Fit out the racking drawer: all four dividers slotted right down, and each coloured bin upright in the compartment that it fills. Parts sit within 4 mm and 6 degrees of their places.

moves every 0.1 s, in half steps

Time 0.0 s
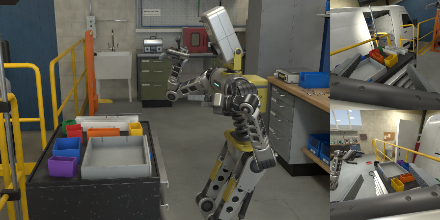C515 R509563711472507404406478526110e514623796 L530589608416507554551541575110e602648603

hold
R500494500 L500494500
R500480500e500480500 L500480500e500482500
R500464500e500464500 L500464500e500464502
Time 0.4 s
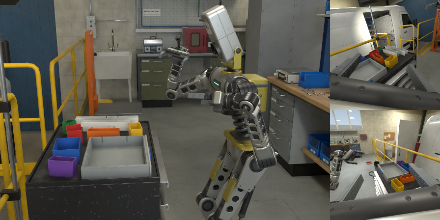C515 R509560711472507404406478526110e513621796 L530586608416507554551541575110e602646603

R500452500e500454500 L500454500e500454500
R500450500e496450500 L500450500e500452496
R500454500e498452500 L500452500e500454496
R500464500e504464500 L500462500e500462504
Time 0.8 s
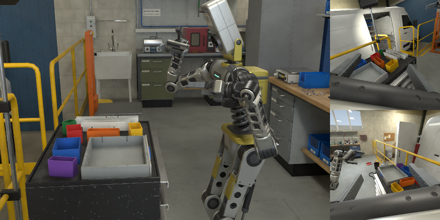C515 R509550711472507404406478526110e513611796 L530575608416507554551541575110e602636602

R500480500e508480502 L500480500e502476510
hold
hold
hold
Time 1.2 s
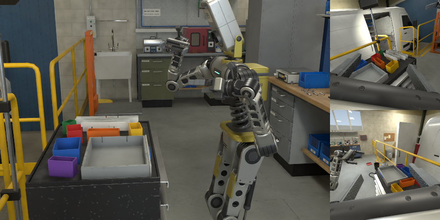C515 R509549711472507404406478526110e514609797 L530574608416507554551541575110e602633604

R500498500
R500498500500500500460
R494504500504500498460
R486514497508502494460
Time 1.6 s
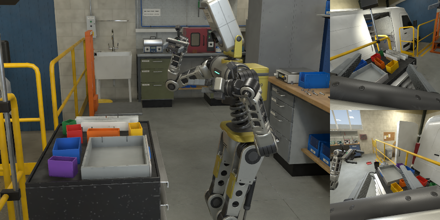C515 R508549711472509404406478526066e514608797 L530574608416507554551541575110e602633603

R472528495517506487460
R456542490527510481461
R438558495535514473500
R426572503541520468500
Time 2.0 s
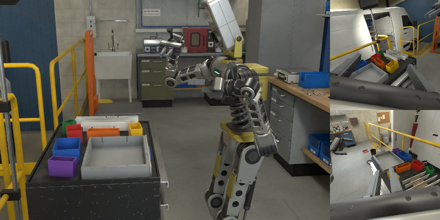C515 R499558710468529410405486529020e512603798 L530574608416507554551541575110e602633603

R419576519543524466500
R416576537543530466500
R418574555539534466500
R421568569535538467500
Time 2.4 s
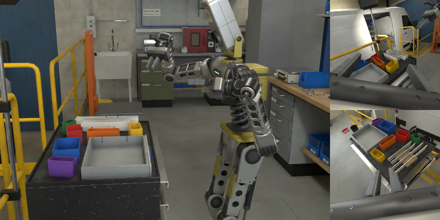C515 R480576719464566435413500549020e510595800 L530574608416507554551541575110e602633603

R429560583531540469500
R436554593529540473500
R444548602525540475500e520472537
R452544606521542475500e528460547
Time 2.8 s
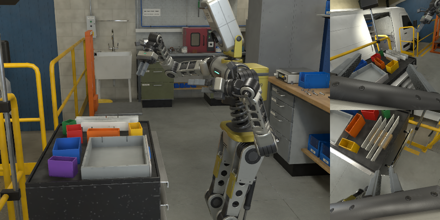C515 R466587739464585461432504573020e513590805 L530574608416507554551541575110e602633603

R459540612519544477500e528468541
R469536615517542479500e530474539
R477534615513542479500e532476537
R485530619511542478500e533484533
